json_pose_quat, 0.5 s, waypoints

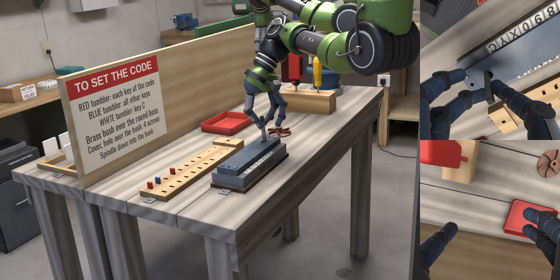R 380 -449 233, 0 0 -100, 5 100 0, 81, tips 0 -50 146, 12 49 146, -12 49 147. L 343 -25 115, 0 0 -100, 85 53 0, 14, tips 0 8 145, 12 -38 146, -12 -8 143. Base. Camera 197 1098 490, 24 -91 -34, -97 -22 -10
{"right": {"position": [0.380, -0.449, 0.233], "rotation": [0.000, 0.027, 1.000, 0.001], "gripper": 0.081, "thumb": [0.000, -0.050, 0.146], "index": [0.012, 0.049, 0.146], "middle": [-0.012, 0.049, 0.147]}, "left": {"position": [0.343, -0.025, 0.115], "rotation": [0.001, 0.486, 0.874, 0.000], "gripper": 0.014, "thumb": [0.000, 0.008, 0.145], "index": [0.012, -0.038, 0.146], "middle": [-0.012, -0.008, 0.143]}, "base": [0.000, 0.000, 0.000]}

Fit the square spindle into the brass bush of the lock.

{"right": {"gripper": 0.082, "index": [0.012, 0.048, 0.146], "middle": [-0.012, 0.049, 0.146]}, "left": {"position": [0.342, -0.028, 0.107], "gripper": 0.001, "thumb": [0.000, 0.003, 0.143], "index": [0.012, -0.038, 0.147], "middle": [-0.012, -0.002, 0.141]}}
